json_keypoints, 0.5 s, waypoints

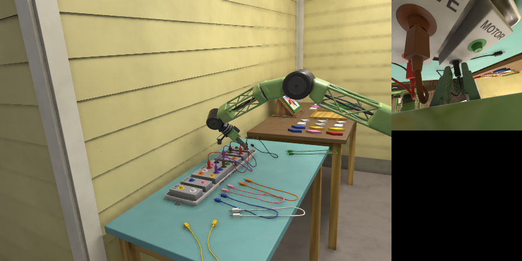R 997 -62 876, -47 -48 -74, 71 -70 1, 22. Base. Camera 361 1349 1400, 54 -80 -26, -84 -54 -8
{"arm": {"points": [1053.8, -3.9, 965.2, 982.7, -47.0, 876.1, 1012.3, -76.3, 876.4]}, "base": [0.0, 0.0, 0.000]}

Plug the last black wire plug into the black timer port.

{"arm": {"points": [1037.6, -21.2, 1077.1, 1002.6, -34.9, 961.3, 1030.2, -65.8, 964.1]}}
